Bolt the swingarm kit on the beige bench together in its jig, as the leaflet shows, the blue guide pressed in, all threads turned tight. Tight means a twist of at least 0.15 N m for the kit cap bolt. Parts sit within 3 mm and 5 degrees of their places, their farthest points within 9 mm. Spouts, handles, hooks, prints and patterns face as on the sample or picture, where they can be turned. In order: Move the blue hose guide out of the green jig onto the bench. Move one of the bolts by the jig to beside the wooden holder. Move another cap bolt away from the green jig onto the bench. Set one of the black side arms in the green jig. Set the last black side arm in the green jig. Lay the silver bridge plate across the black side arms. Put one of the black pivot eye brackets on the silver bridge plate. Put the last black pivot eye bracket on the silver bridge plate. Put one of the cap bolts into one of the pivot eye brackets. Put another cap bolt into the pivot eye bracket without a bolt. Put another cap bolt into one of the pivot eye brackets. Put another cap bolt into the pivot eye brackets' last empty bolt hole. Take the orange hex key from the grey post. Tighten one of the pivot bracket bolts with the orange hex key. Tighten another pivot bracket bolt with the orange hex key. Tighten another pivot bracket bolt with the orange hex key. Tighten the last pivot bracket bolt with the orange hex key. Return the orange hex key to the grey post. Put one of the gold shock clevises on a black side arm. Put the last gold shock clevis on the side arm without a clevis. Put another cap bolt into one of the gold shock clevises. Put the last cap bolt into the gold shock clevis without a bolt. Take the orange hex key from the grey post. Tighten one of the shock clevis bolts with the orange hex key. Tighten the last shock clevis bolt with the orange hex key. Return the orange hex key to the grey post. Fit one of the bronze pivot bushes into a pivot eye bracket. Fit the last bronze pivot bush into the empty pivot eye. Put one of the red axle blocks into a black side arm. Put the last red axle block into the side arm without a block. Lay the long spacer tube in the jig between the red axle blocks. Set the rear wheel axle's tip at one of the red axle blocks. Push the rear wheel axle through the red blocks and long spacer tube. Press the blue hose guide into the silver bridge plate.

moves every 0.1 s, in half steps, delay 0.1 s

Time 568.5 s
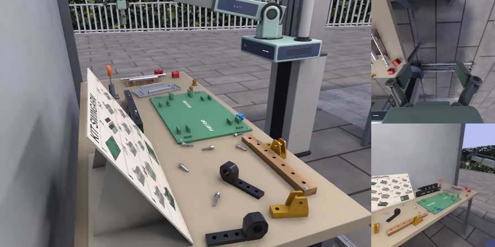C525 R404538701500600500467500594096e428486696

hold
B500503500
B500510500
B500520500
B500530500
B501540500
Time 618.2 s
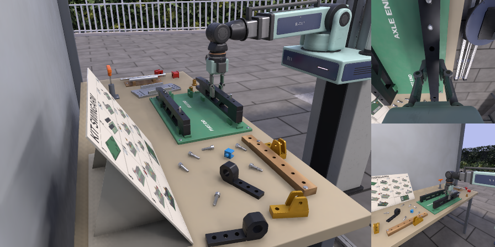C525 R531589512500600498595500532024e554530523

R501514499
R501514499
R500512500
R500510500
R501506501
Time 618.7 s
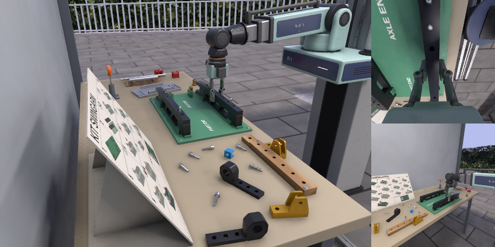C525 R531593512500600498595501532024e554534523

R501500501
R501498501
hold
hold
R501504501501500499514
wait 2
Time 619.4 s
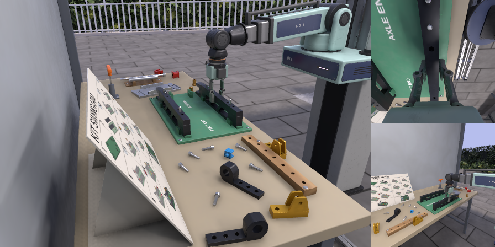C525 R531594512501600498595500532033e554534523

hold
R500490500
R500470500
R499450501500502500500
R493434504500506500500
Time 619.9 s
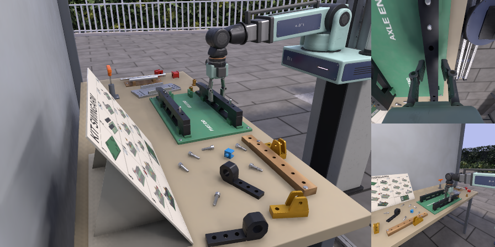C525 R531593512501600498595500532038e553534523

R480436517500514500500
R462450533500528500500
R448470547500538500500
R440484556501546499500
R438492557501546499500
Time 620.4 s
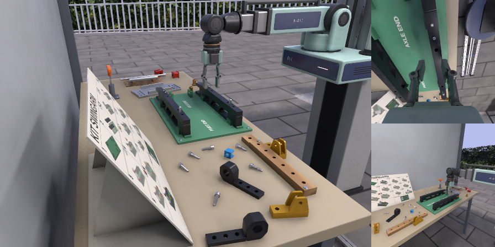C525 R524580518500600498599500515038e549524527

R435494557501548499500
R435496560501548501500
R435498560501548501500
R435500560501546501500
R434500559501546499500
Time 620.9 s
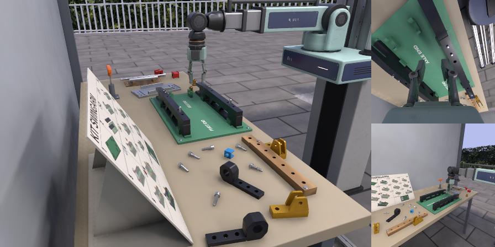C525 R511579531500600498598499479038e536523537

R431502561501546499500
R431504561503548500500
R431506564501548501500
R430506563501548501500
R427508566500546500500
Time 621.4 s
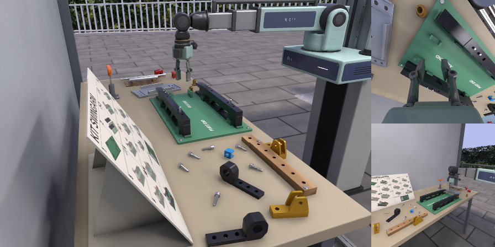C525 R496580545500600499584499446038e522523547

R426510567500546500500
R421514571503546500500
R417516576503546500500
R417522576503542500500
R420530573500532500500
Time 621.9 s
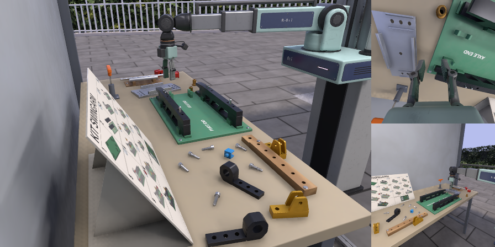C525 R479583560500600500561500421038e506525559

R437534559500520500500
R459534536
R482528516501504501500
hold
hold
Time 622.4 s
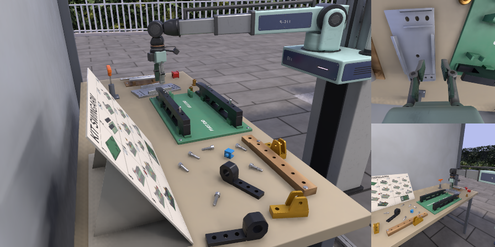C525 R469590570500600500550500414038e493531569

R500500500
R500500500
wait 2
R499516499500500500485
R499534499
R499548499
R499550499
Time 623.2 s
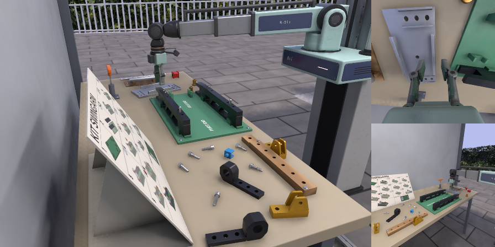C525 R469592570500600500550500414038e493534569

R501544499
R500534500
R500520500
hold
R500502500
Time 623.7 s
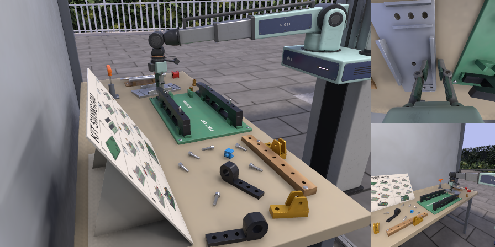C525 R468601570500600500550500414023e493542569

hold
hold
hold
R500500500500500500477
hold
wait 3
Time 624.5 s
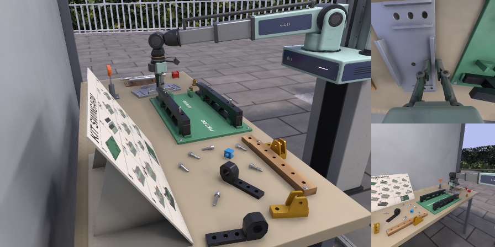C525 R468601570500600500550500414007e493542569

hold
R500496500
R500480500
R500456500
R500420500
R501396499501498501500
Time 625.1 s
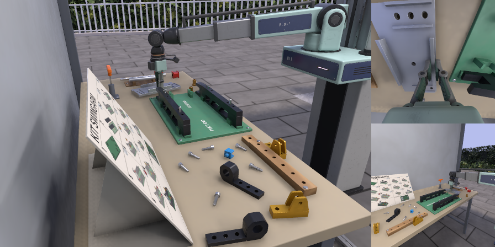C525 R468598570501600499550499414008e493540569

R508394489501484501500
R515414476501470501500
R521442464501458501500
R521460462501454501500
R522472460501454501500
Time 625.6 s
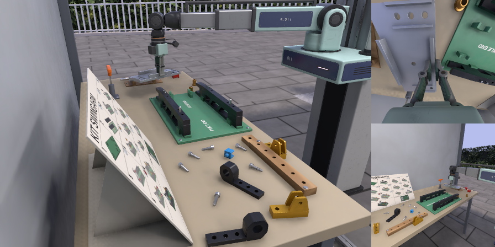C525 R471580565500600499565499424008e495524566

R522476460501454501500
R522480460501454501500
R522482460501454501500
R522484460501452501500
R522484460501454504500
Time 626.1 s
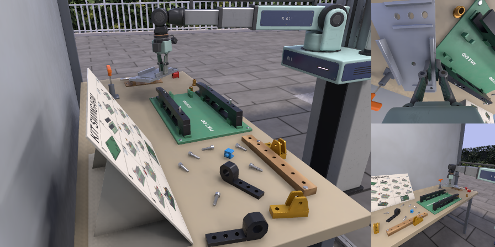C525 R475576557501600499587499452008e499520559

R524486462501454504500
R524486459501454504500
R524486459501454501500
R524486459501454501500
R524486459500454503500
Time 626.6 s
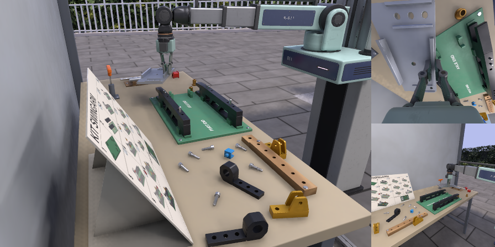C525 R480574548500600500599500485008e505518551

R524488459500454503500
R524488459500454503500
R524490459500454503500
R524490459500454503500
R524490459499454501500
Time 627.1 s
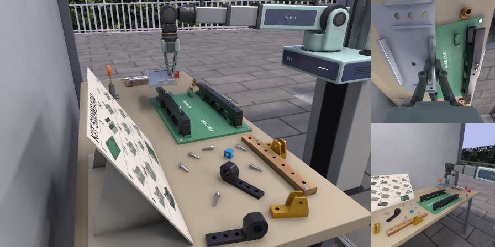C525 R485572539500600500598500521008e510517543

R522490457499454501500
R524490459499454501500
R525492457500454503500
R525492457500454503500
R524492456499454501500
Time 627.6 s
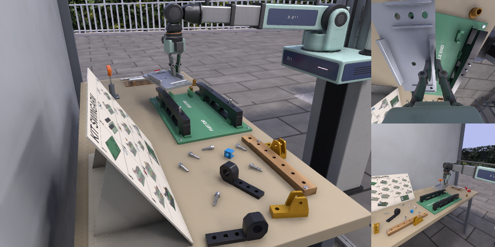C525 R490571530500600501584500554008e514516535

R524492456499454501500
R524492456499454501500
R526492456497454503500
R526492456497454503500
R528494455497454503500
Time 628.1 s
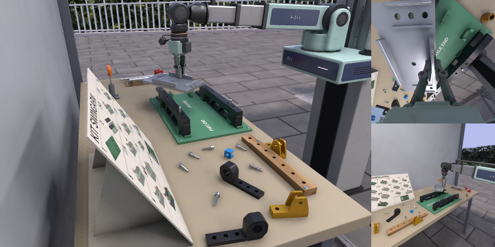C525 R495571520500600500560500580008e519515527

R526494453499452501500
R526494453499452501500
R526494453497454500500
R526496453497454500500
R526496450497454500500
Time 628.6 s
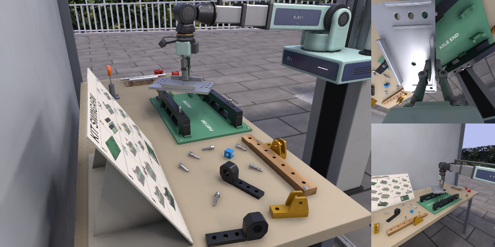C525 R501570510499600500528500596008e525515519

R528496449499454501500
R529496447497454500500
R531498446497454500500
R533500443497454500500
R535504439497454500500
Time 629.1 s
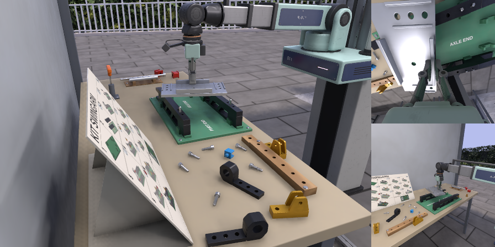C525 R507571498499600500493500600008e530515509

R539508432497462500500
R540516430497470500500
R531522446497482500500
R520524469
R507516487
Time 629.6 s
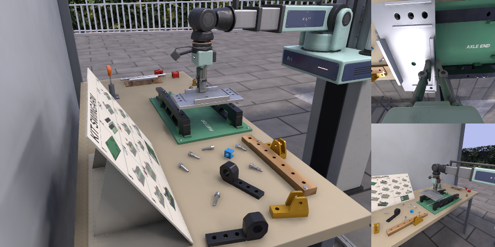C525 R515575485499600500469500595008e537518498

hold
hold
hold
R500498500496500496500
R500502500493500493500
R500506500
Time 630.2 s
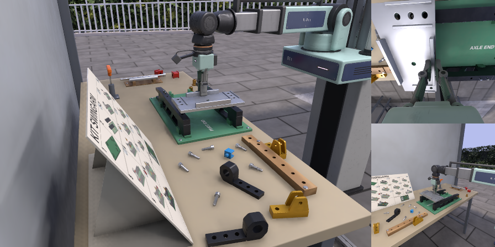C525 R515577484499600499468500595008e537521497

R500510503494500497500
R501512501
R501512501
R501512501
R500514500
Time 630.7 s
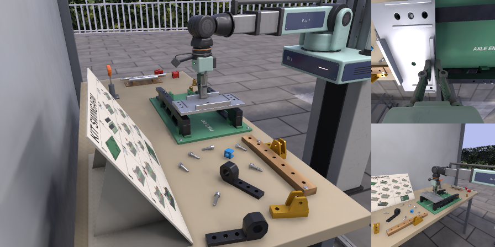C525 R515579484502600497469504595008e536523498

R500516500
R500516500
R500516500
R500512500
R499512499
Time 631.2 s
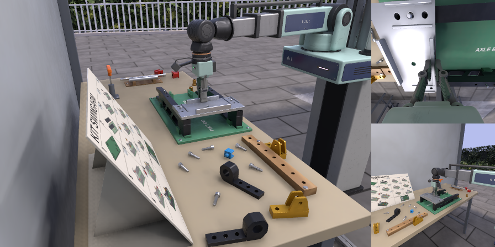C525 R515583484502600497469504595008e536526498

hold
hold
R496514499501498499534
hold
hold
hold
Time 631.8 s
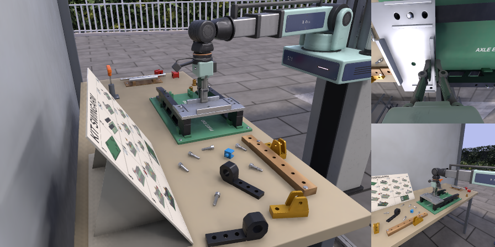C525 R515583484501600497468503595011e536526498

hold
R500506497500500500500
R500492500
R500472500
R501454487
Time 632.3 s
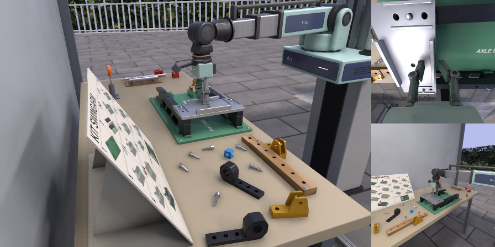C525 R515584484502600497468504595040e536527498

R505442469500502500500
R508450438
R512464405500504500500
R515480380500504500500
R517490365503506500500
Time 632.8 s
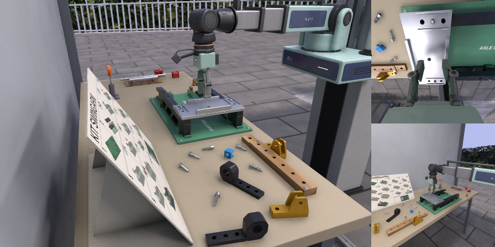C525 R516574475502600497469503595042e536519490

R519496364
R519498364500506500500
R520502365500506500500
R519502364500506500500
R519504364500504500500
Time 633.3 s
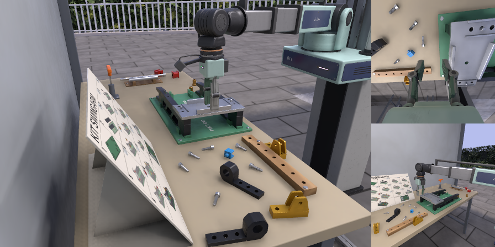C525 R520573446501600498473502596042e538517463

R519504364500504500500
R520506365500504500500
R519506364500506500500
R519508364
R517508365500506500500
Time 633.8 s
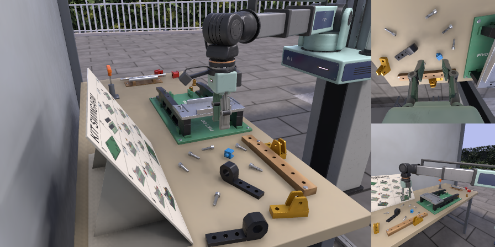C525 R524574413501600499477501597042e539518435

R520510365
R520512365500504500500
R519514364500504500500
R517514365500504500500
R517516365500504500500
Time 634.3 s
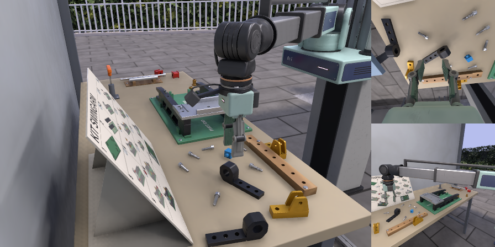C525 R528577384501600500480500598042e541520407

R519518367500504500500
R519522373
R516526384
R513530409
R508532443
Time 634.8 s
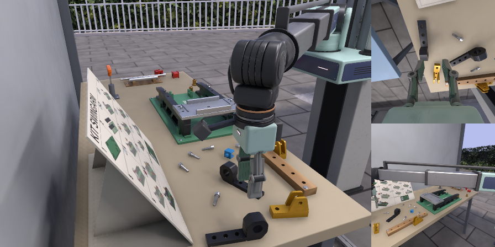C525 R531581356501600500482500598042e543524380

R505528472
hold
hold
hold
R499500501
hold
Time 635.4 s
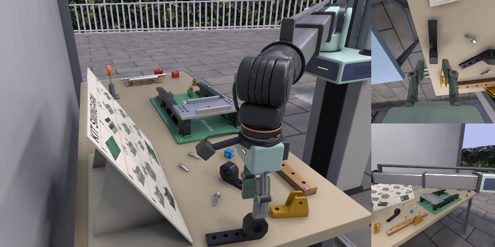C525 R532585351501600500482500598042e544528372

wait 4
R499518501500502500500
R499534501501502501500
R499550501
R500552500
R500546500
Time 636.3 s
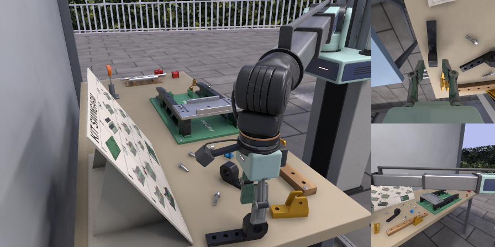C525 R532590351500600500483500599042e543532373

R500534500
R500520500
hold
hold
hold
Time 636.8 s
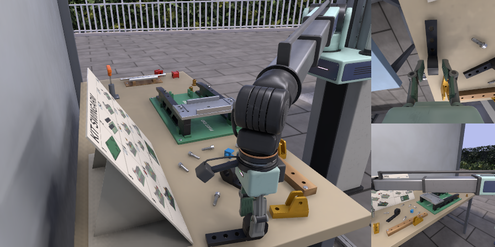C525 R532597351500600501483500599042e544538372

hold
R500500500500500500460
R500500500500500500460
R500500500500500500460
hold
hold
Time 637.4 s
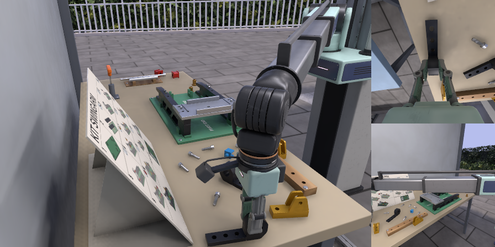C525 R532597351500600500483500599023e544539372

hold
R499490501
R499470501500502500500
R493454518499510501500
R486446548499524501500
R477450578500536500500
R471454595500542500500
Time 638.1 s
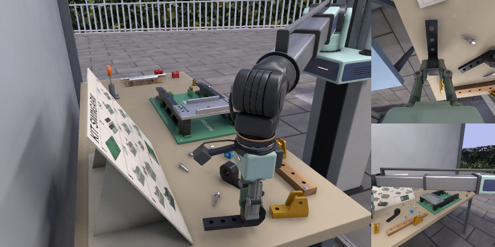C525 R530590356500600500491500600023e543533376

R470462599500544500500
R468466601500546500500
R467468602500546500500
R466470604500548500500
R467472605500546500500
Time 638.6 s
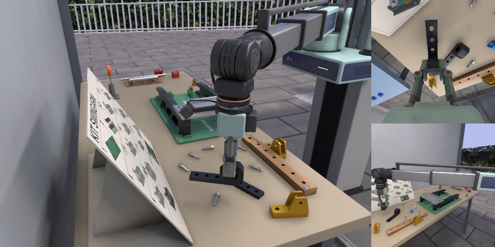C525 R523582377500600500525500597023e538525396

R467474605500546500500
R467474605500546500500
R466474606503546500500
R467476608503546500500
R466478609503546500500
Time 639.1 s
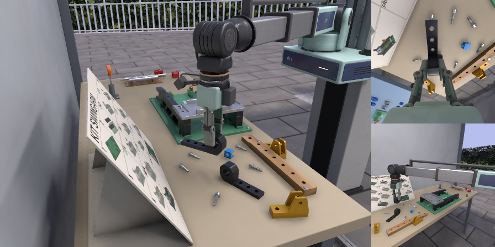C525 R516576400500600500557500582023e533520418

R464478613500548500500
R463478615500548500500
R463478618500546500500
R463480621500546500500
R461482625501544501500
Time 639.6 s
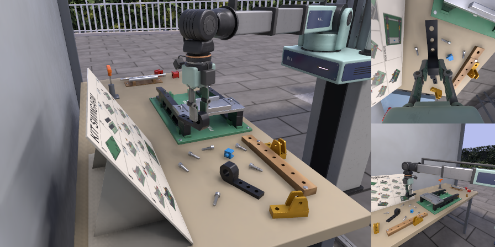C525 R509571425500600500582500557023e527516440

R462484628501542501500
R461490622501534501500
R466498612500526500500
R472510588
R482520555
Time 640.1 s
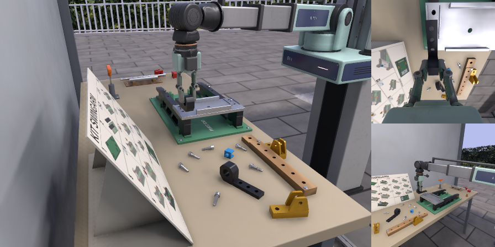C525 R502569449500600500594500535023e521514465

R492522526501502501500
hold
hold
hold
hold
hold
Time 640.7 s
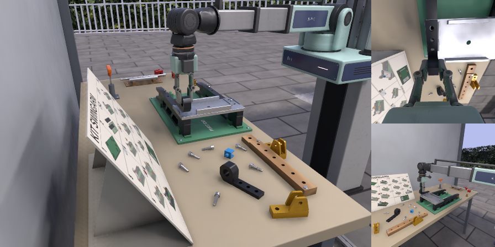C525 R499572457500600500595500532023e520517471

R500506500499500499500
R501512501
R501518501
R501516501499500499500
R500516500496500499500
R497516500493500499500
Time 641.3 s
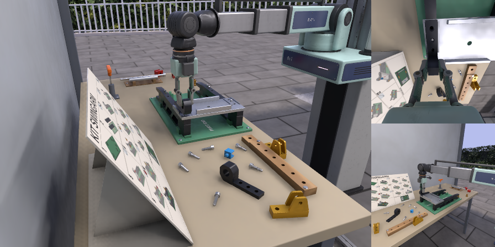C525 R500575457501600500595500531023e520519471

R497514500491500497500
R499510501489500497500
hold
hold
hold
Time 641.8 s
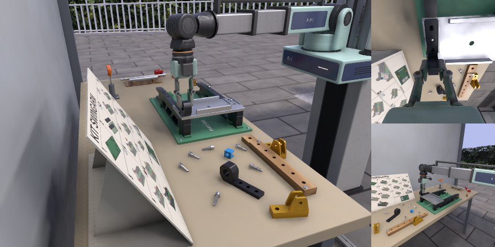C525 R500576457502600494595500531023e519520474

R499506499499500499510
hold
hold
hold
R499498501
R500482503
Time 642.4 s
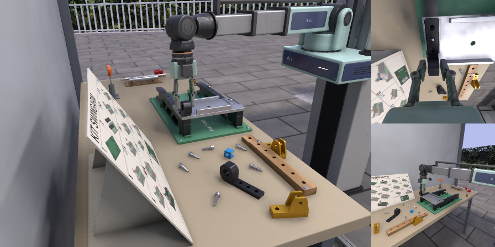C525 R500577457503600493595500531034e519521475

R499464501
R500442503
R497434511503500500500
R485460541507500501500
R474498572511500503500
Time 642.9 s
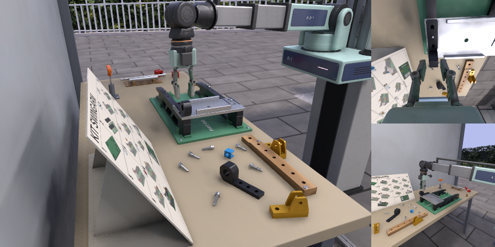C525 R499567458502600494595500531034e519514475

R470536582510498504500
R474554572509498503500
R486554545
R493544524
R497526509501500501500
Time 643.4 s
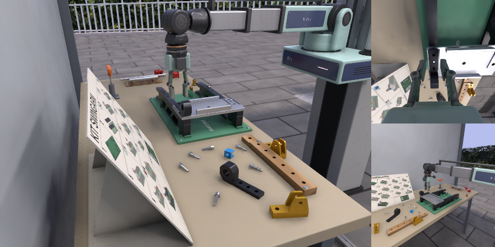C525 R494575472501600500595499532034e516518485

hold
hold
R501500499
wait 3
R500500500500500500466
hold
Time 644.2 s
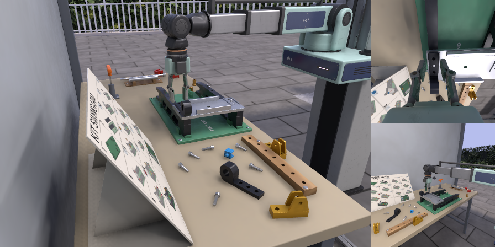C525 R494577473500600500595500532034e516521485

hold
hold
hold
hold
R500504500
R500510500
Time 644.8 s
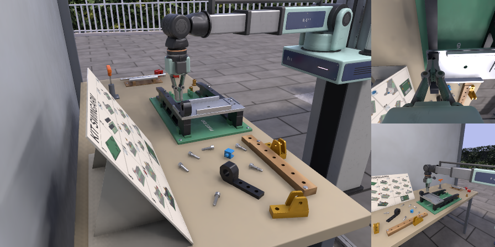C525 R494577473500600500595500532000e516521485

R500516500
R500520500
R500520500
R500520500
R500516500
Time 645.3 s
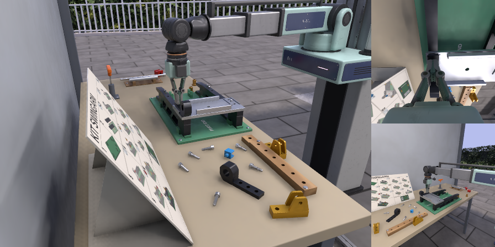C525 R494580473500600500595500532000e516524485

R500512500
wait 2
R500494500501500499536
R500474497
R506446486500498500500
R514424472500494500500
